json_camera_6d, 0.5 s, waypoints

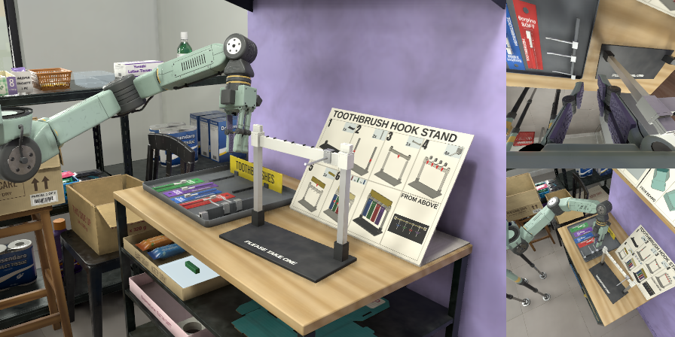R -45 -58 1264, -5 100 -3, 76 2 -65, 23. Base. Camera 1350, 0 -96 -29
{"arm": {"position": [-0.045, -0.058, 1.264], "rotation": [0.650, 0.059, 0.758, 0.758, 0.019, -0.652], "gripper": 0.023}, "base": [0.000, 0.000, 0.000]}

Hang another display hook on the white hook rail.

{"arm": {"position": [-0.062, 0.052, 1.314], "rotation": [0.772, 0.129, 0.623, 0.596, 0.194, -0.779], "gripper": 0.023}, "base": [0.000, 0.000, 0.000]}
